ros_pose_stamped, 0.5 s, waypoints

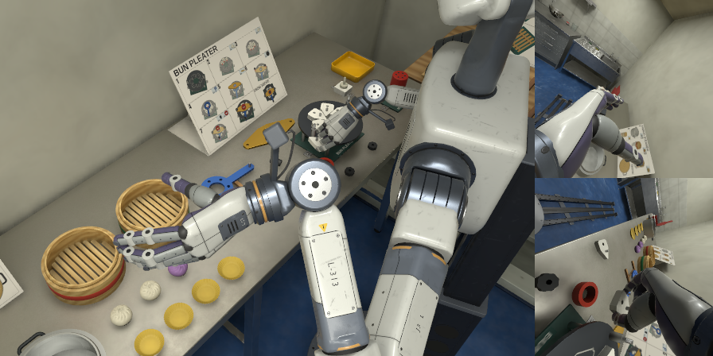R 354 -326 109, 54 -9 -84, 18 98 0, 24, tips 15 19 124, 14 72 125, 6 45 63, -10 43 56, -22 42 51. L 438 474 667, 98 -4 -22, -3 -100 4, 96, tips 15 12 123, 21 -106 124, 4 -106 125, -13 -107 122, -28 -104 102. Base. Camera 158 839 1220, 20 -64 -74, -94 -35 4
right_pose: {position: {x: 0.3539, y: -0.3258, z: 0.1093}, orientation: {x: 0.087, y: 0.955, z: -0.024, w: 0.284}}
right_gripper: {position: 0.0239}
right_thumb: {thumb_x: 0.0151, thumb_y: 0.0194, thumb_z: 0.1244}
right_index: {index_x: 0.0141, index_y: 0.0718, index_z: 0.1250}
right_middle: {middle_x: 0.0063, middle_y: 0.0447, middle_z: 0.0627}
right_ring: {ring_x: -0.0101, ring_y: 0.0435, ring_z: 0.0557}
right_little: {little_x: -0.0221, little_y: 0.0421, little_z: 0.0507}
left_pose: {position: {x: 0.4381, y: 0.4736, z: 0.6668}, orientation: {x: 0.781, y: 0.002, z: 0.625, w: 0.025}}
left_gripper: {position: 0.0960}
left_thumb: {thumb_x: 0.0150, thumb_y: 0.0120, thumb_z: 0.1231}
left_index: {index_x: 0.0211, index_y: -0.1056, index_z: 0.1242}
left_middle: {middle_x: 0.0040, middle_y: -0.1062, middle_z: 0.1253}
left_ring: {ring_x: -0.0126, ring_y: -0.1069, ring_z: 0.1215}
left_little: {little_x: -0.0282, little_y: -0.1044, little_z: 0.1022}
base: {forward: 0.0000, left: 0.0000, turn_left: 0.000}

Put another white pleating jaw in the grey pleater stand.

right_pose: {position: {x: 0.3239, y: -0.4290, z: 0.1501}, orientation: {x: 0.140, y: 0.948, z: -0.038, w: 0.282}}
right_gripper: {position: 0.0089}
right_thumb: {thumb_x: 0.0161, thumb_y: 0.0484, thumb_z: 0.1154}
right_index: {index_x: 0.0185, index_y: 0.0440, index_z: 0.1162}
right_middle: {middle_x: 0.0063, middle_y: 0.0443, middle_z: 0.0633}
right_ring: {ring_x: -0.0104, ring_y: 0.0429, ring_z: 0.0559}
right_little: {little_x: -0.0216, little_y: 0.0417, little_z: 0.0510}
left_pose: {position: {x: 0.4382, y: 0.4740, z: 0.6666}, orientation: {x: 0.781, y: 0.002, z: 0.624, w: 0.025}}
base: {forward: 0.0001, left: 0.0002, turn_left: 0.000}
